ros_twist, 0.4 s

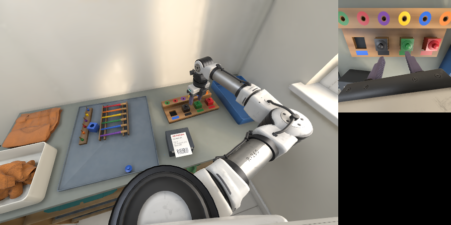R 752 -193 928, 3 1 -100, 48 -88 1, 54. Base. Camera 246 -6 1463, 62 -5 -78, -7 -100 0

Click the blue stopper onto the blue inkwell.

twist: {linear: {x: -0.149, y: 0.172, z: 0.030}, angular: {x: 0.05, y: -0.08, z: 1.24}}
gripper: {position: 0.028}
cmd_vel: {linear: {x: 0.000, y: 0.000}, angular: {z: 0.000}}
